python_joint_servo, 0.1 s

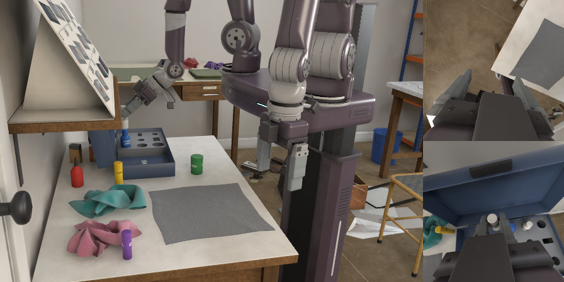R joints 49 8 72 98 -34 -48 2, 374 -404 175, 73 -20 -65, -27 -96 -1, 27. L joints 29 2 38 125 1 15 -29, 270 302 222, 0 0 -100, 1 -100 0, 94. Torso joints 798. Base. Camera 772 907 574, -46 -82 -35, -88 48 3
right.servo_j([0.848, 0.135, 1.265, 1.708, -0.598, -0.830, 0.032])
right.gripper.move(0.027)
left.servo_j([0.500, 0.036, 0.667, 2.182, 0.012, 0.253, -0.504])
left.gripper.move(0.094)
torso.move(0.798)
base.move(0.000, 0.000, 0.000)

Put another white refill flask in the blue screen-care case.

right.servo_j([0.985, 0.199, 1.211, 1.651, -0.723, -0.803, 0.064])
right.gripper.move(0.023)
left.servo_j([0.499, 0.035, 0.667, 2.182, 0.008, 0.252, -0.500])
